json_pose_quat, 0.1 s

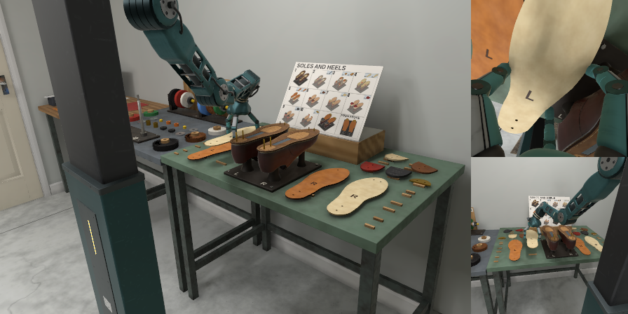R 554 223 104, -1 0 -100, -4 -100 0, 116, tips 0 -76 152, 62 36 152, -44 26 152. Base. Camera -419 -834 553, 62 70 -35, 73 -68 -6
{"arm": {"position": [0.554, 0.223, 0.104], "rotation": [0.000, 1.000, -0.018, -0.004], "gripper": 0.116, "thumb": [0.000, -0.076, 0.152], "index": [0.062, 0.036, 0.152], "middle": [-0.044, 0.026, 0.152]}, "base": [0.000, 0.000, 0.000]}

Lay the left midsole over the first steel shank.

{"arm": {"position": [0.553, 0.223, 0.112], "gripper": 0.101, "thumb": [0.000, -0.067, 0.153], "index": [0.055, 0.035, 0.154], "middle": [-0.039, 0.024, 0.152]}}
